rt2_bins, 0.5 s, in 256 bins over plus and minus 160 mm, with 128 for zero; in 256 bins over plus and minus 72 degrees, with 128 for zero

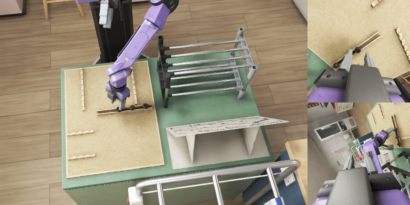R 414 -65 413, 86 -30 -42, -34 29 -90, 32. L 578 -79 86, 8 -11 -99, -79 -61 0, 38. Base. Camera 1274 -91 1357, -46 12 -88, 23 97 1

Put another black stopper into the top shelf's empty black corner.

0 128 128 128 128 128 128 168 128 128 124 128 128 128 151 128 128 128
